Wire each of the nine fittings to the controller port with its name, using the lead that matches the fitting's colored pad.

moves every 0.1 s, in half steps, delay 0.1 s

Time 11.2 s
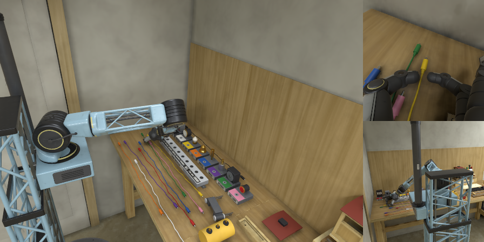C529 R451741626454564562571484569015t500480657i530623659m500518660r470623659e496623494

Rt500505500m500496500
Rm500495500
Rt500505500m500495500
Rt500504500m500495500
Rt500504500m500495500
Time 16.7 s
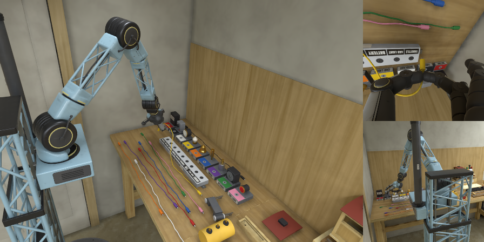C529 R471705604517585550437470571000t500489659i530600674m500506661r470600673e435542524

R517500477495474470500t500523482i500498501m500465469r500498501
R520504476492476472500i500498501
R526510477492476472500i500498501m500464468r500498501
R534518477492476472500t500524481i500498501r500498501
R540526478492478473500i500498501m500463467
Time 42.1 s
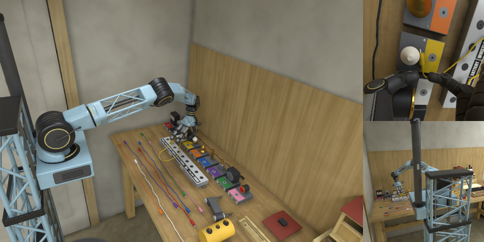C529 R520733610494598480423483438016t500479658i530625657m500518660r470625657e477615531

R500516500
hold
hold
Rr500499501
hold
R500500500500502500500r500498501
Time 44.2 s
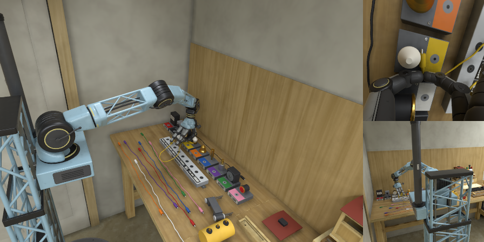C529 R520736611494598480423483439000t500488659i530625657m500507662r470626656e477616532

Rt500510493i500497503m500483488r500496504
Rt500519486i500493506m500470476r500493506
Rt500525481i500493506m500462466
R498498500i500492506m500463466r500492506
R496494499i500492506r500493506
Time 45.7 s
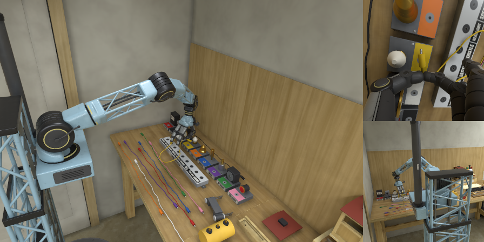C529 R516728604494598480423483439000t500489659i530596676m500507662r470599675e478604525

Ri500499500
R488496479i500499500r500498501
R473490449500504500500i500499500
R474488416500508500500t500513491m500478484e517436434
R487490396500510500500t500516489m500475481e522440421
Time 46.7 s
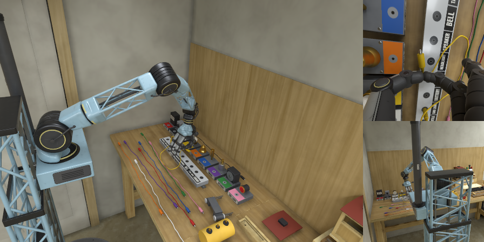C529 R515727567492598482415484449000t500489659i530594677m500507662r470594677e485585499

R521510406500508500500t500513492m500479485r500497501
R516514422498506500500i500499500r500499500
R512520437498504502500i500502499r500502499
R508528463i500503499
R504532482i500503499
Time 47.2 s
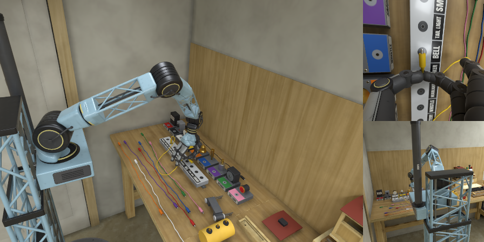C529 R519731549491598482413483453000t500489659i530592677m500507662r470592677e487583488

R501524496r500502499
hold
hold
hold
hold
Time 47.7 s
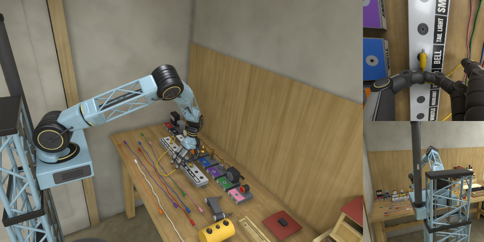C529 R520734548491598482413483453000t500489659i530594677m500507662r470594676e488585488

Rt500510493i500505497m500483488r500505498
Rt500501496i500517491m500496493r500516491
Rt500493499i500524486m500508497r500527483
Rt500491499i500520487m500511498r500523485
Rt500491500i500515488m500512500r500516488
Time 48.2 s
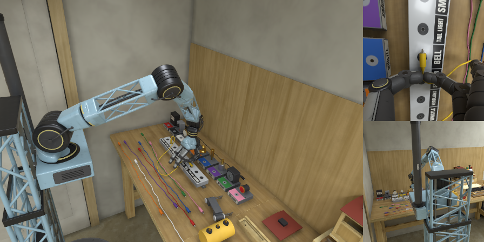C529 R520734548491598481413483453005t500484657i530615665m500512659r470618662e488585488

Rt500495500i500509492m500506501
Ri500506495
Rr500503497
Rr500503497
hold
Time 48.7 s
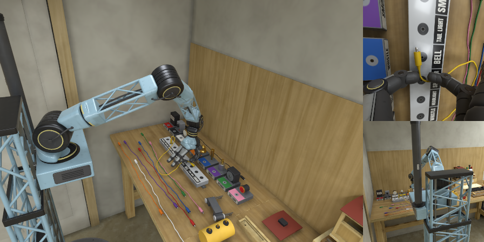C529 R520734548491598481413483453016t500479657i530625657m500518660r470622659e488585488

hold
hold
R500498500
R500492500
R500484500
R498478498
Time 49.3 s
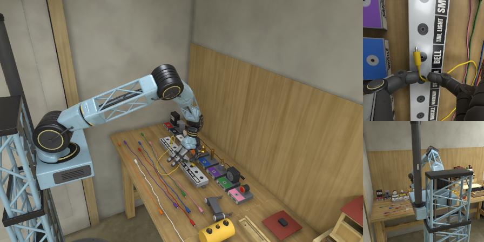C529 R520733549491598481413483453016t500479657i530625657m500518660r470622659e488584488

R498476500493498496500
R500476502479494491500
R499480506470492487500
R498482508467492484500
R499484506467492484500
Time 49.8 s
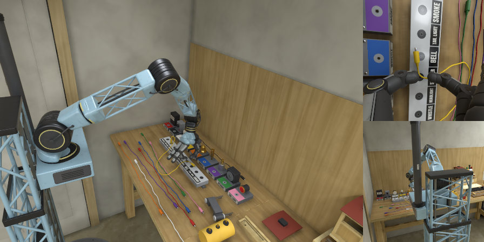C529 R519728549499594465414482452016t500479657i530625657m500518660r470622659e482580500

R498484508467492482500
R497488512467492482500e470516579
R495488513467492482500
R497490512468492480500
R497490514470492481500
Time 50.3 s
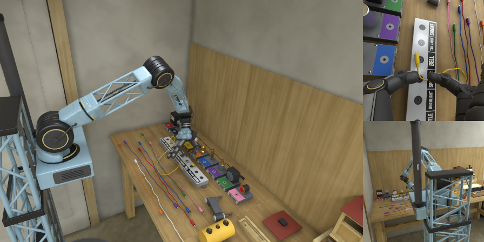C529 R520724550515580442415481452016t500479657i530625657m500518660r470622659e474584519

R494490517470492479500
R496490518470492479500
R495492513477494484500
hold
R500498500
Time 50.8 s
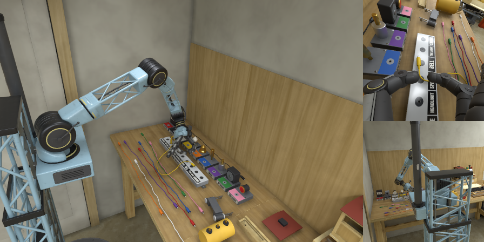C529 R519721554528564429415483451016t500479657i530625657m500518660r470622659e467589534

R500500498500500498500
hold
hold
R510518482500490500500
R522536466500482500500
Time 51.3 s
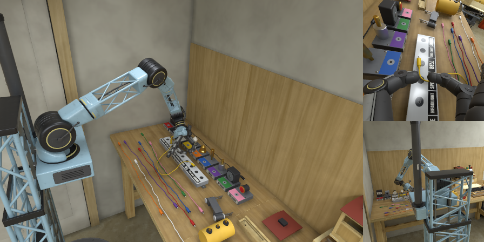C529 R519722553531564429416484449016t500479657i530625657m500518660r470622659e467589534

R523546464500482500500
R516544475500486500500r500504496
R507540487
R501534494
R502518498
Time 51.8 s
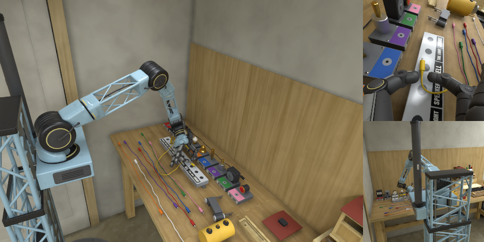C529 R523733547537563432421483441016t500479657i530625657m500518660r470622659e469594534

hold
Rt500500501
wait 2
R498502500t500502501m500497500r500503498
Rt500504501m500495500
hold
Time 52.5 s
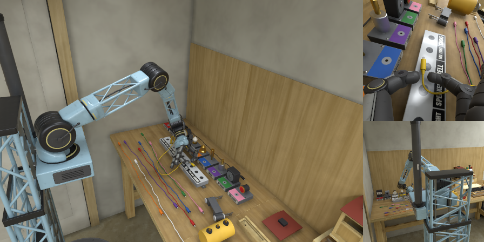C529 R523734547538564433421484441013t500480657i530625657m500517660r470623658e469594534

Rt500504500m500495500
Rt500504500m500495500
Rm500495500
Rt500504500m500495500
Rt500504500
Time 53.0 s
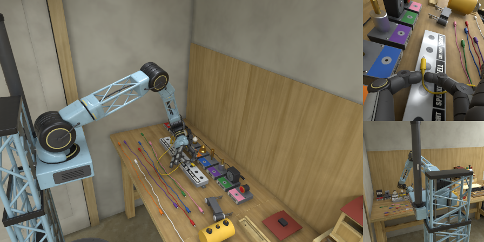C529 R523734547538564433421484441001t500486658i530625657m500510660r470625657e469594534

Rt500504500
Rt500499500m500499500
Rt500502498i500498502m500494497r500498502
Ri500496504r500496504
Ri500495504r500495504
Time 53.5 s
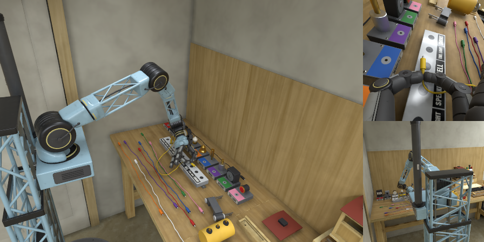C529 R523734547537564433421484441000t500488657i530624658m500507660r470624658e469594534

Ri500495504
R500496500
R500490500i500497502r500497502
R500482500i500497502e504490491
R500478498m500495497r500497503e502486490
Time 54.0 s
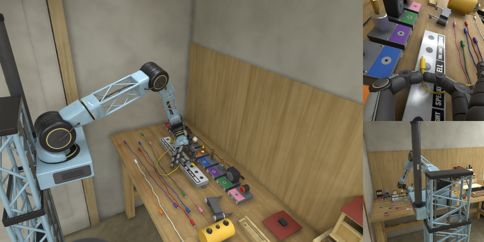C529 R523733547537564433421484441000t500488657i530617663m500507660r470618662e469593533

R502472498t500503499i500498502m500494497r500497503
R500464500t500504498i500497502m500493496r500496503
R500466502i500496503r500497502
R500482500t500505497i500496503m500492495r500498501
Ri500497503m500491494r500497502
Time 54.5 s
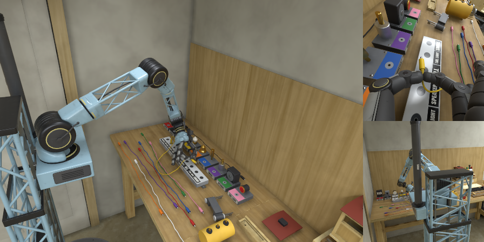C529 R523725547538564433421484441000t500488657i530613666m500507660r470613666e468588532

Rt500506497i500496502m500490494r500496503
Ri500497502r500495503
R498492500m500489493r500496503
R497460505504500499500t500507496i500497502m500488493r500496502
R495424511511502496500i500496502m500487492r500497502
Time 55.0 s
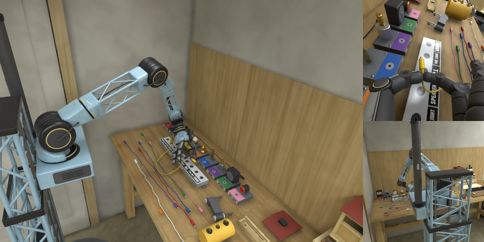C529 R523724547537564433421484441000t500488658i530609669m500507660r470608670e467585531

R492400517522506493500t500508496i500496502m500486492
R491400521531512491500t500509495i500496502m500486491r500497502e476398443
R493406523537514490500m500485490e477402437
R493416523537514490500t500510494m500484489r500498501e475412437
R493424521537514492500i500501500m500483489e473420440
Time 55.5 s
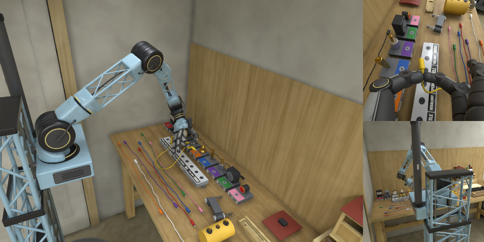C529 R521701552538575446416504445000t500488658i530603672m500507661r470604672e461561518

R493428521536516494500t500511494r500501499
R496432519538516494500t500511493i500502499m500482488r500503498
R494434517537516492500t500512493i500502499m500481487
R492438519536516494500m500480486
R491440521536516494500t500512492m500479486r500502499
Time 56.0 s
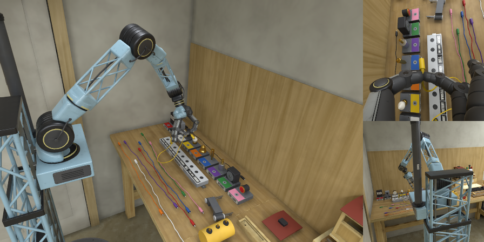C529 R519684558539586467411525462000t500488658i530606671m500507661r470605671e452544504

R493444523538518494500t500513492i500501499m500479485
R490448524538518496500t500513491m500478484
R487452528538516496500t500514491m500477484
R485458529537516498500m500477483r500499500
R482466535537516498500i500499501m500476483
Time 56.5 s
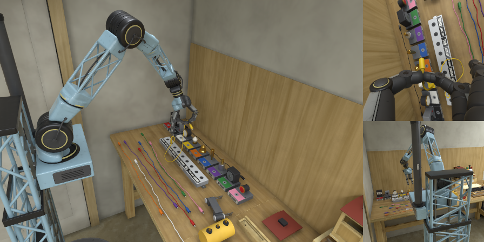C529 R517671565539591491409538486000t500489658i530607670m500507661r470607670e443533494

R483476537537516500500t500515490m500475482r500499501
R482490541536516502500i500498501m500475481r500499501
R483500539536518504500t500516489m500474480
R483514539536518506500t500517489i500498501m500473480r500498501
R485524538535520508500m500473479
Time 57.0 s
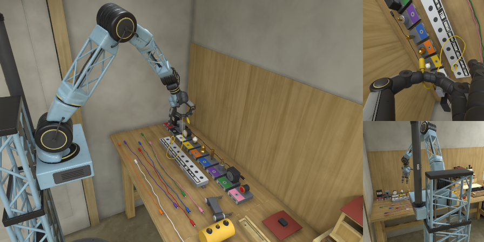C529 R513667576539591514408537513000t500489658i530605671m500507661r470606671e439529491

R487538532535520510500t500517488m500472479r500498501
R492544527533522510500t500518488i500498501m500471478
R490550524531524509500t500518487m500471477r500498501
R493552523529524509500t500519486i500498501m500470476
R494548517523520507500r500498501
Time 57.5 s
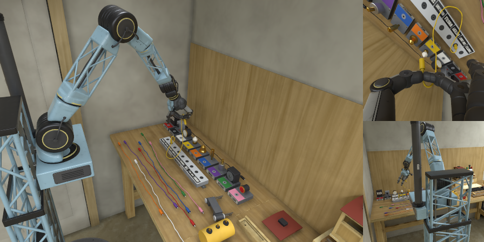C529 R510677584537587532411523540000t500489658i530603672m500507661r470603672e438531500

R495542511517516506500t500520486i500498501m500469475
R496534507515514506500m500468474r500498501
R496534509513512505500t500520485i500498501m500468473
R499546514515516506500t500521485i500498501m500467473r500498501
R500562518519520506500t500521484m500467472r500498501e479544590
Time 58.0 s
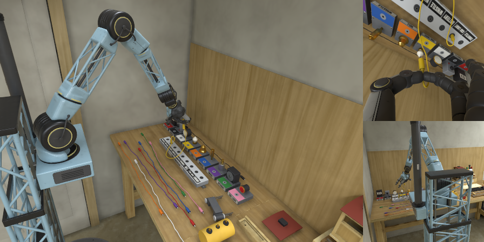C529 R508687587537584540417510555000t500489658i530601673m500507661r470601673e432536517

R503576523521524507500t500522484i500498501m500466471e488558596
R511588525520524504500t500522483i500498501r500498501e499574596
R518592527516520504500i500498501m500465470e508582592
R524586528510512502500t500523483i500498501m500464469r500498501e518580572
R529570525t500523482i500498501m500464468r500498501e526566549
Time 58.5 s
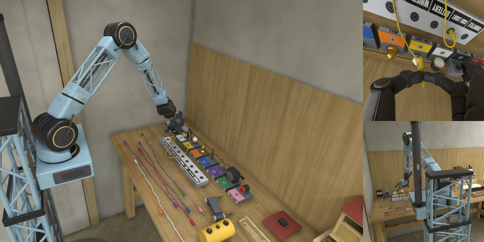C529 R511708594540579545429496570000t500489658i530599674m500507661r470599674e433553538

R529554519i500498501r500498501e525554532
R522538511500500498500t500524481i500498501m500463466r500498501e520538519
R511520507i500498501m500463467r500498501
Rt500522484i500497501m500466471r500497501
Rt500519486i500494502m500469475r500494503
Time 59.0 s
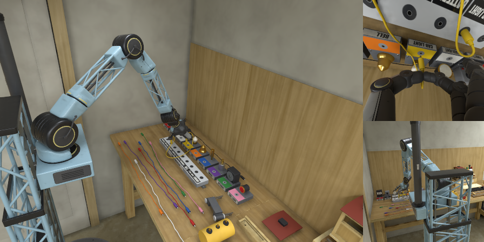C529 R516718597541579546429496571000t500489659i530596676m500507661r470596676e438562543

Rt500516489i500492503m500474481r500492503
Rt500513491i500495502m500478485r500494502
R504512501509502498500i500500501m500479485r500499500
R507526504518502494500i500503499r500503499
R509530504518502494500i500504499m500477484r500505498
